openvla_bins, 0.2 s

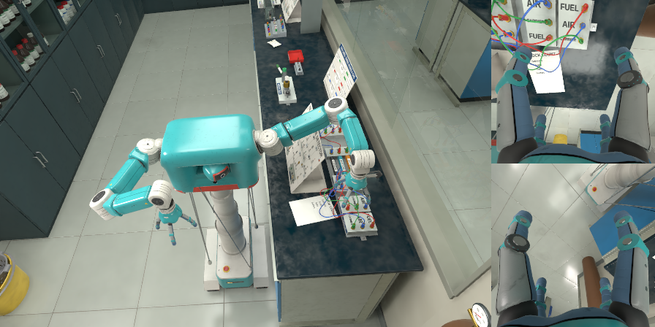R -269 242 1229, 8 66 74, 100 -8 -5, 126, tips 0 -73 123, 72 0 123, 0 72 123, -72 0 123. L 440 125 1313, 7 66 75, 78 43 -45, 126, tips 0 73 123, 73 0 123, 0 -73 123, -72 0 123. Base. Camera 2226, -8 -66 -74

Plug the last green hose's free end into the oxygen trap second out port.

done
